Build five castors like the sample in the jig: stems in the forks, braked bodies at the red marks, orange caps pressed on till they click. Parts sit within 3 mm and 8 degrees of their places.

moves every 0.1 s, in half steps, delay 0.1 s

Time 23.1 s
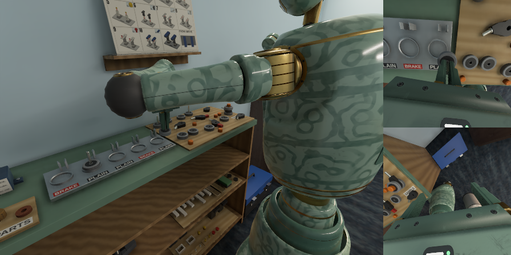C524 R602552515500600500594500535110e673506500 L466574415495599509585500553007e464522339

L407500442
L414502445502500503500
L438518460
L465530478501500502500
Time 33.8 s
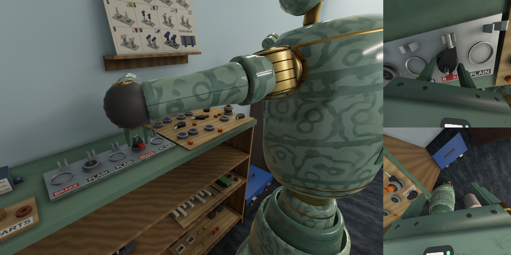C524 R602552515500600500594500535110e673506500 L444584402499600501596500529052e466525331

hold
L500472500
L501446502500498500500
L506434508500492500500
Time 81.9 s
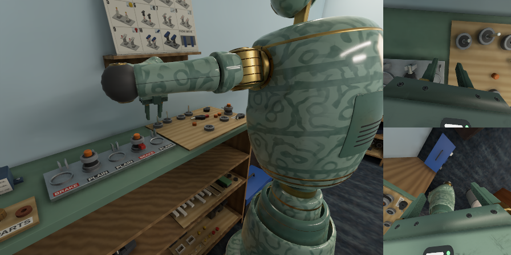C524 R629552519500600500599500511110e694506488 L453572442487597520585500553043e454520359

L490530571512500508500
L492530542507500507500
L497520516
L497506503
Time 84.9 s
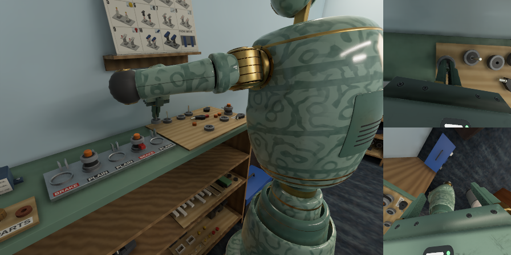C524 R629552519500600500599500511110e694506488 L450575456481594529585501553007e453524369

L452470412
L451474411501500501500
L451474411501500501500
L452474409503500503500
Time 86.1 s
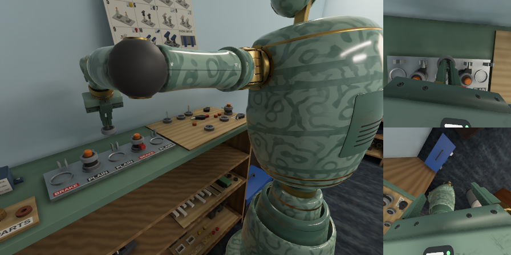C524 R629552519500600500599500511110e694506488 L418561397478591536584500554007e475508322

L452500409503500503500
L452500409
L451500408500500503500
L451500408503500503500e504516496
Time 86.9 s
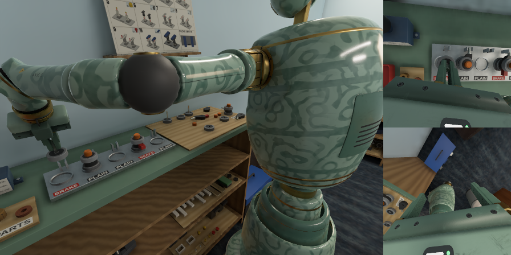C524 R629552519500600500599500511110e694506488 L397564360476589540584499554007e480513317

L497550492
L501548499
L501546501
L501534501
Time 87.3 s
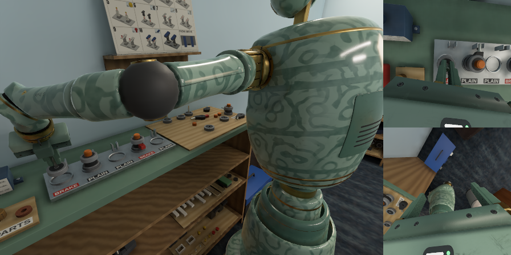C524 R629552519500600500599500511110e694506488 L396575358474588539584500554007e480516317

L500514500
hold
L501498499
hold
L499502501
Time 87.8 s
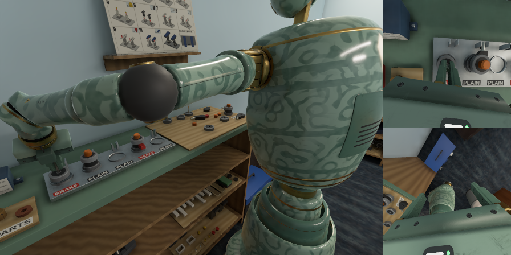C524 R629552519500600500599500511110e694506488 L396578358474588539584500554007e480517318

L497510506503500500500
L499514504
L501510499501500501500
L501506499494500497500
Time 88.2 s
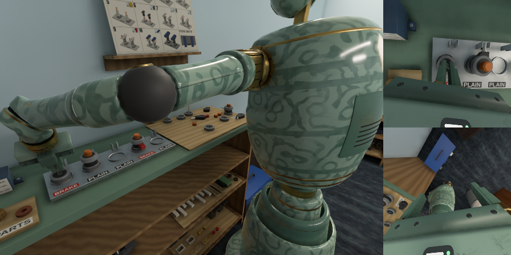C524 R629552519500600500599500511110e694506488 L396580359474588540584500554007e479517318

L500506500482500487500
L499506501479500484523
L499504501488500492500
hold
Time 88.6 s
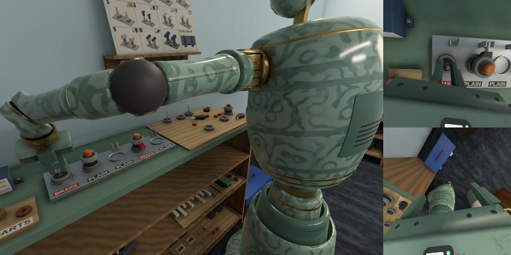C524 R629552519500600500599500511110e694506488 L395582360481593531584499554030e475515322

hold
hold
hold
hold
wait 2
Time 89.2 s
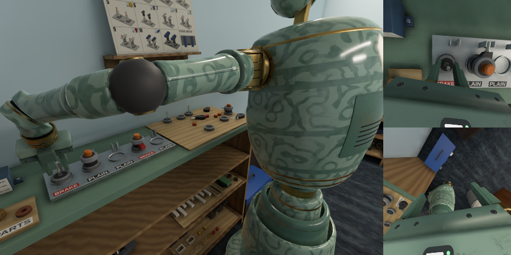C524 R629552519500600500599500511110e694506488 L395582360481593531584499554030e474515323

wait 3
L500470500
L502442504500500500514
L515438519e509494490
L526448540e513492488
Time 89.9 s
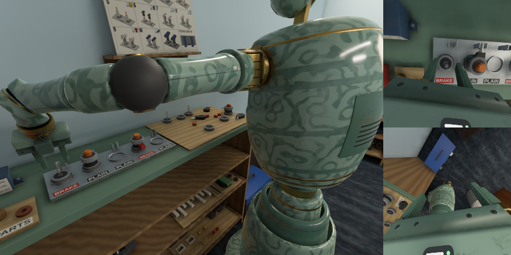C524 R629552519500600500599500511110e694506488 L396574361481593531584499554044e475514322

L542468561e513488488
L554488580
L559498587
L560498589
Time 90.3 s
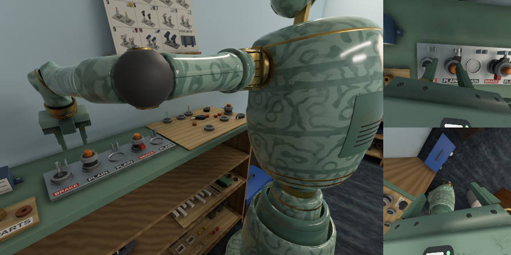C524 R629552519500600500599500511110e694506488 L406568375481593530584500554044e478512320

L562498590e495494506
L562498590e485500514
L560500589e480500520
L560498589500500500500e475500526
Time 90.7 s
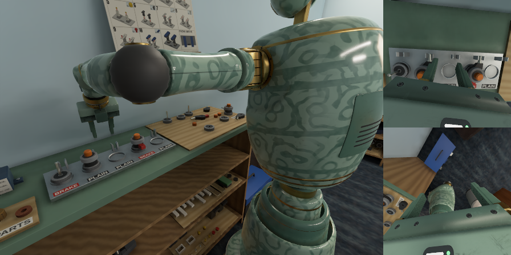C524 R629552519500600500599500511110e694506488 L420567395481593530584500554044e476510321

L562502587e468504536
L560502589e465506539
L560506589e462510546
L560508589e458516556
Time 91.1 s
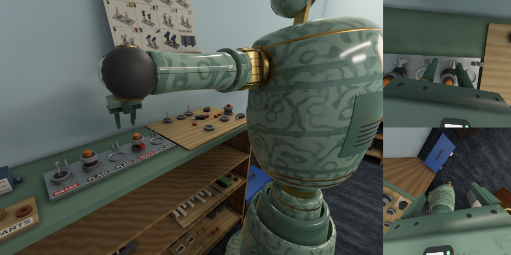C524 R629552519500600500599500511110e694506488 L433568414481594530584500554044e470510328

L562510587
L562510587500502500500
L560512586
L559514587
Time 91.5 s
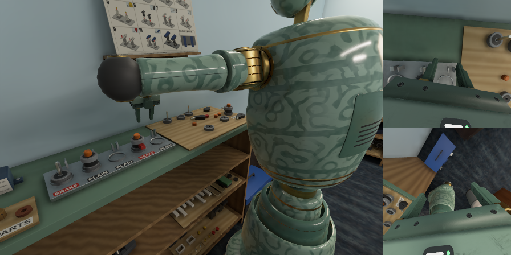C524 R629552519500600500599500511110e694506488 L447570433481594529584500554044e460514342

L560512589
L562512587
L560514586500500500500
L556514587e491520607
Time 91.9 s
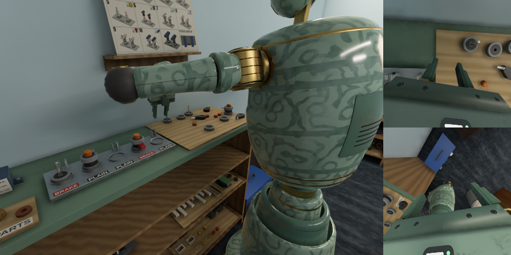C524 R629552519500600500599500511110e694506488 L460573452482594529584500554044e454521363

L531510592
L501508589
L484516563
L479522535
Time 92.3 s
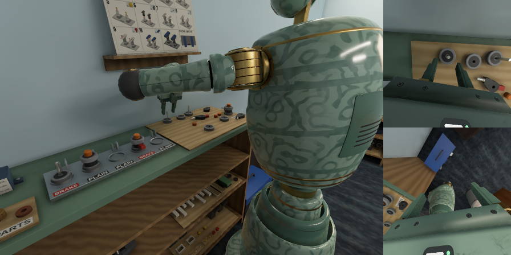C524 R629552519500600500599500511110e694506488 L465576472482594529584500554044e453525385

L485516514
hold
L499500499500500500500
hold
L500500497
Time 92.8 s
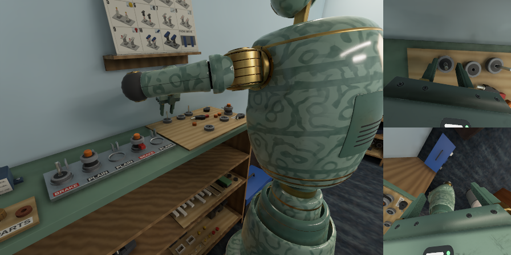C524 R629552519500600500599500511110e694506488 L463579475482594529584500554044e454527389

L500508497
L500516497
L501516499
L501512499
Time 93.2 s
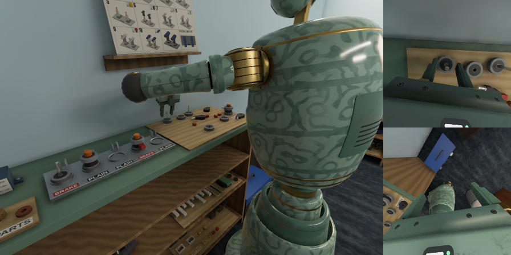C524 R629552519500600500599500511110e694506488 L462581475482594529584500554044e454528388

hold
hold
L500500500500500500460
L500500500500500500460
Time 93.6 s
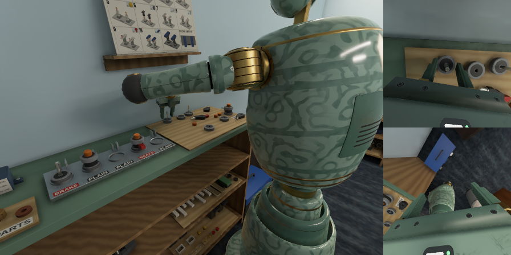C524 R629552519500600500599500511110e694506488 L463583475482594529584500554044e454529388

L501498499500500500468
hold
L499494499
L499474499
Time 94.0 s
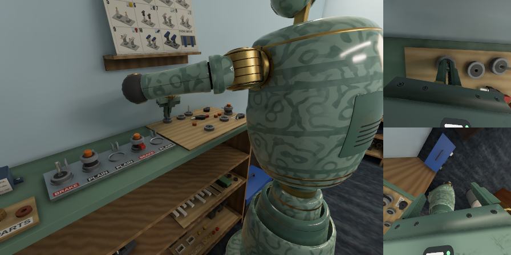C524 R629552519500600500599500511110e694506488 L463583475482594529584500554007e454529388

L497452492
L485448460501500501500
L470456428504500501500
L464462411504500501500
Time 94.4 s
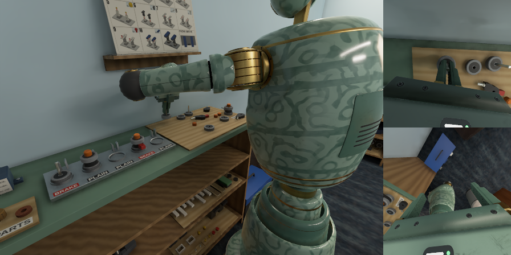C524 R629552519500600500599500511110e694506488 L461575471481594529584500554007e453525384

L463468406501500501500
L463470406501500501500
L463470406503500503500
L462472404503500503500
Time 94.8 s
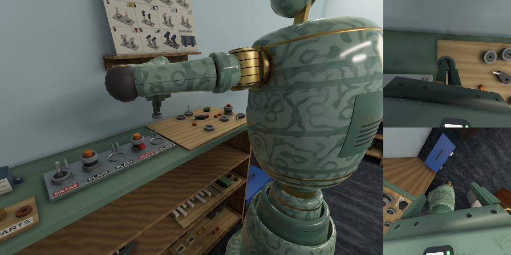C524 R629552519500600500599500511110e694506488 L453567451480593532584500554007e454520361

L460476403503500503500
L460480403
L462486402503500503500
L462492402e561482410
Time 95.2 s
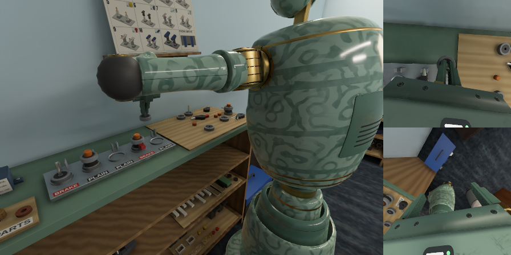C524 R629552519500600500599500511110e694506488 L444562430478591534585500553007e462513339

L462496402503500503500
L460498403504500501500
L462500402503500503500
L462500402503500503500e559504448
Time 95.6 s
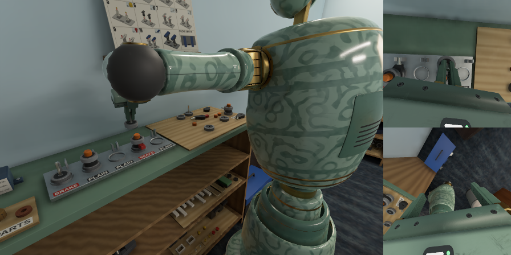C524 R629552519500600500599500511110e694506488 L435561409477590537585500553007e476509321

L463504406e553510459
L475522432501500501500e535510475
L485540463e518512486
L493548483e504512496
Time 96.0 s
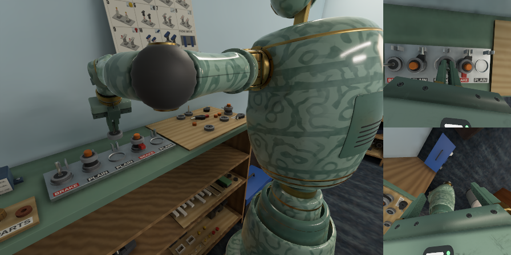C524 R629552518500600500599500511110e694506488 L428564390476588540585499553007e488510312

L500550494e497510500
L501548501e495510503
L501542501e495508503
L501524499
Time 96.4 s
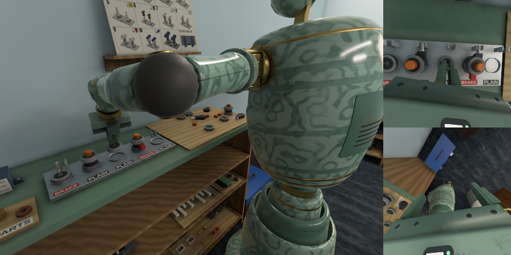C524 R629552519500600500599500511110e694506488 L427574388475588540585500553007e487513312

hold
hold
L500500500
hold
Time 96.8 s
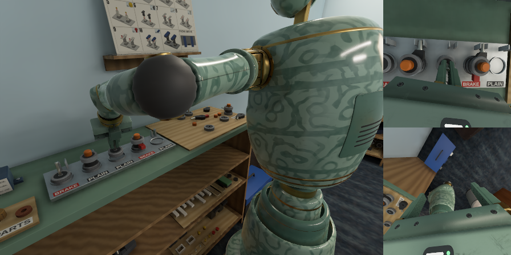C524 R629552519500600500599500511110e694506488 L427578388475588539585500553007e487514312

L501508499501500501500
L504514498504500501500
L505512497
L504508496499500499500
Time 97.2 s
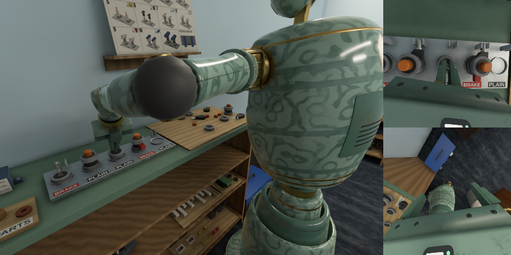C524 R629552519500600500599500511110e694506488 L427580388475588541585500553007e487514312

L501506499488500492500
L499508501478500486523
L499508501481500488500
L497502503
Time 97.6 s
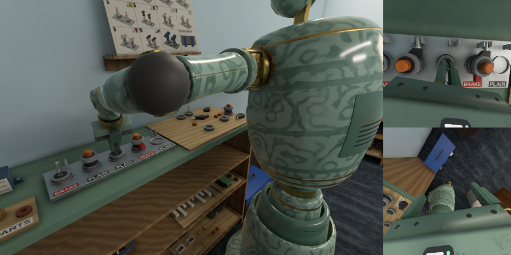C524 R629552519500600500599500511110e694506488 L427581388480592533584499553021e483512315

hold
hold
hold
L500472500
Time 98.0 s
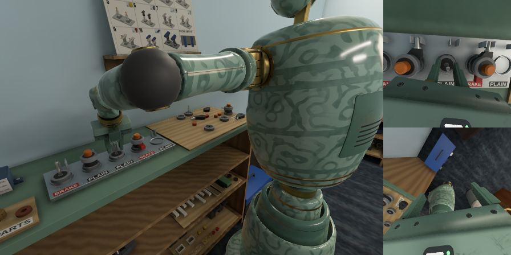C524 R629552519500600500599500511110e694506488 L427582388481593530584499554030e481512316

L503444503500500500514e508496494
L512438516e504496498
L523444534500502500500e493490507
L539466559e481494515
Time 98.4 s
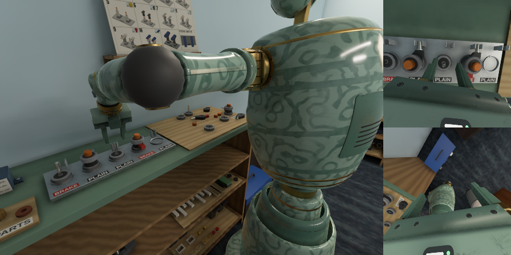C524 R629552519500600500599500511110e694506488 L429571391481593530585500553044e482511316

L551488578500504500500e468498527
L557498586e458502538
L558500589500504500500e453504547
L559498587500506500500e451510552
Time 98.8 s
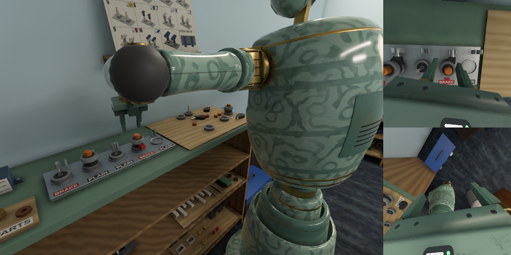C524 R629552519500600500599500511110e694506488 L440568408482594530586500551044e476510321

L560498586
L559498587501504499500
L559500587501504499500
L559500587500504500500
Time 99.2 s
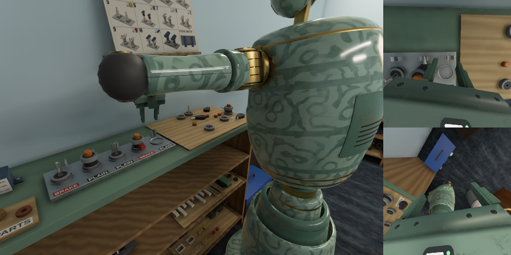C524 R629552519500600500599500511110e694506488 L453568427483594531588500548044e465513335

L559502587500504500500
L559504587501504499500
L557508586501504499500
L559510584500506500500e481520609
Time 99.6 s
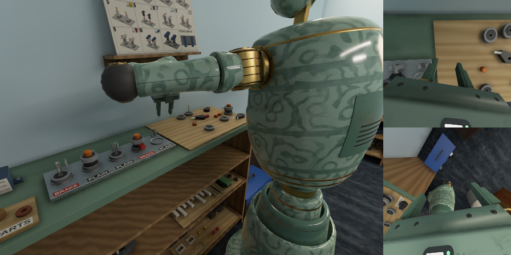C524 R629552519500600500599500511110e694506488 L466569446485594531589499546044e455519356

L560512586e488516610
L559512584501504501500e498516611
L559512584501504501500
L559512584500504500500
